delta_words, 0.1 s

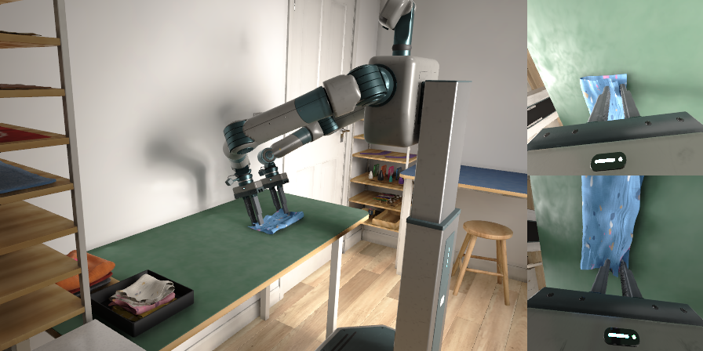R 99 594 1760, 30 93 -22, -75 37 55, 24. L -12 595 1611, 30 93 -22, -74 37 55, 24. Base. Camera 1396, 1 24 97, 100 -2 0

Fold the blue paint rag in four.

R left 7 up 9 away 5 tipaway 4 tipleft 6 L left 7 up 9 away 5 tipaway 4 tipleft 6 open 2 B500500500
